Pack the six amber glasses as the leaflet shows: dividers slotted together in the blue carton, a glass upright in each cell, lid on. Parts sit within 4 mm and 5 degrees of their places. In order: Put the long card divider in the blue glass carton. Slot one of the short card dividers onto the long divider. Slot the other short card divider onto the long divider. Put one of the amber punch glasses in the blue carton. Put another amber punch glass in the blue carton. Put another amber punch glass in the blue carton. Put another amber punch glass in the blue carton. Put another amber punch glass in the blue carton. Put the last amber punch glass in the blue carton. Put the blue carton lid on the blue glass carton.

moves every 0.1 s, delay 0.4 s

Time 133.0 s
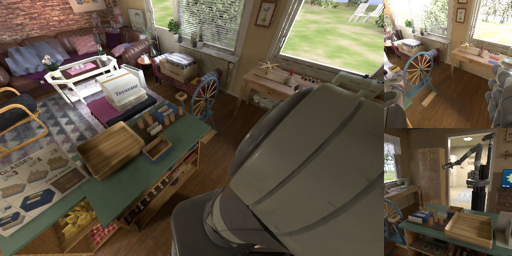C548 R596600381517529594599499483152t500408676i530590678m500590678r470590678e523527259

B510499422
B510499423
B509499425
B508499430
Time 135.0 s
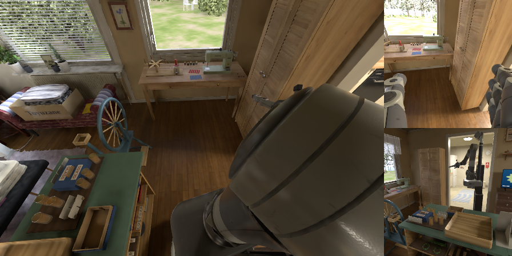C548 R595600381516529594599499483152t500408676i530590678m500590678r470590678e522528260

B510500500
B521500500
B532500501
B542500502
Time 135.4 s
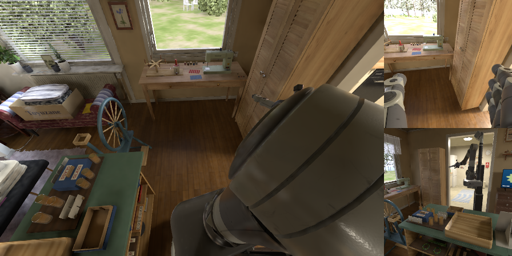C548 R595600381517529594599499483152t500408676i530590678m500590678r470590678e522528260

B550500502
B556500502
B561500501
B564500500
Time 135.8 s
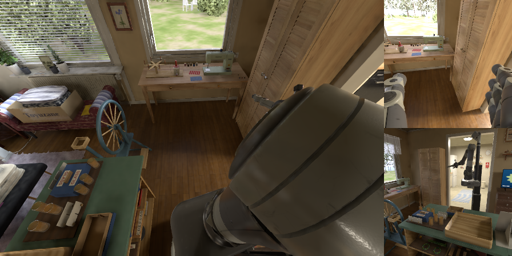C548 R595600381516528594599499483152t500408676i530590678m500590678r470590678e522528258

B564500500
B561500500
B557500500
B551500500
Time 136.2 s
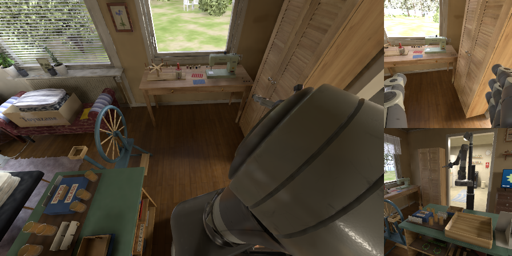C549 R595600380516529594599499483152t500408676i530590678m500590678r470590678e524527254

B543500500
B534500500
B523500500
B511500499
